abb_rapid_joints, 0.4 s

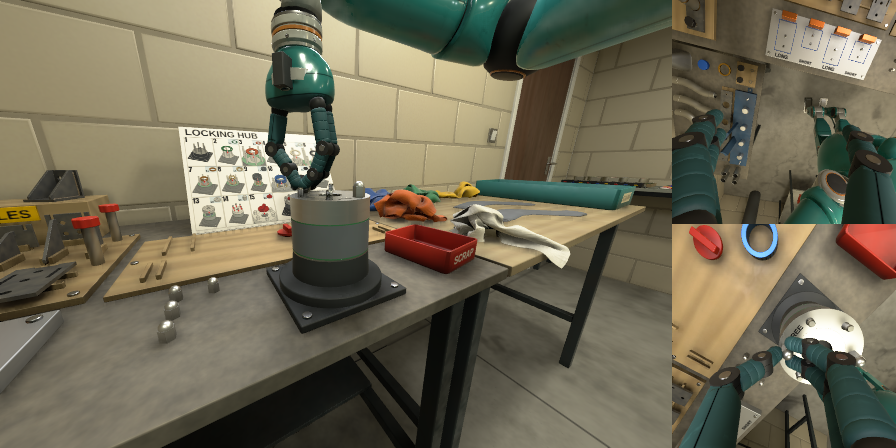R joints 96 75 -56 113 101 -99 -148, 447 -227 1000, 0 0 -100, -86 -50 0, 1, tips 0 -9 145, 12 9 147, -12 8 147. L joints 27 135 19 85 -44 113 -72, 339 403 1263, 0 0 -100, 0 -100 0, 126, tips 0 75 145, 12 -74 147, -12 -74 147. Torso joints 434. Base. Head -40 15. Camera 175 -60 1019, 74 -62 -26, -64 -77 0
T_ROB_R: MoveAbsJ [95.6,74.6,-56.2,113.2,100.6,-99.2,-147.9], vmax, fine, tool0;
T_ROB_R: g_MoveTo 1.0;
T_ROB_R: Set_thumb [0.0,-9.4,145.4];
T_ROB_R: Set_index [11.5,8.9,146.8];
T_ROB_R: Set_middle [-11.5,8.5,146.9];
T_ROB_L: MoveAbsJ [27.3,135.0,18.8,84.9,-44.1,113.5,-72.0], vmax, fine, tool0;
T_ROB_L: g_MoveTo 126.1;
T_ROB_L: Set_thumb [0.0,75.1,145.4];
T_ROB_L: Set_index [11.5,-74.0,146.6];
T_ROB_L: Set_middle [-11.5,-74.0,146.5];
Set_torso [433.9];
Set_base [0.0,0.0,0.0];
Set_head [-40.0,15.0];

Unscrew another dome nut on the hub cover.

T_ROB_R: MoveAbsJ [95.5,74.8,-56.1,113.5,100.7,-99.2,-147.2], vmax, fine, tool0;
T_ROB_R: g_MoveTo 5.7;
T_ROB_R: Set_thumb [0.0,-12.5,145.5];
T_ROB_R: Set_index [11.5,11.9,146.8];
T_ROB_R: Set_middle [-11.5,11.3,146.8];
Set_base [0.0,-0.1,0.0];
